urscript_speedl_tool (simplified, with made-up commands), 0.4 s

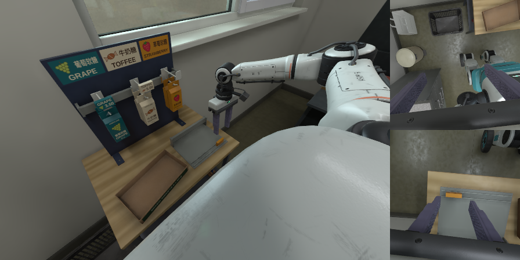R 126 498 482, 6 99 -8, -77 -1 -63, 62. L -324 -6 -130, 0 100 0, 72 0 69, 128. Base. Head -44 47. Camera 620, 0 73 69, 100 0 0

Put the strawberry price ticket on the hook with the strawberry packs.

right: speedl(in_tool([-0.009, -0.007, 0.099, 0.00, 0.01, -0.10]), a=5)
right: rq_move(131)
left: speedl(in_tool([0.000, 0.000, 0.000, 0.00, 0.00, 0.00]), a=5)
left: rq_move(0)
set_base([0.000, 0.000, 0.000])
set_head([0.00, 0.00])
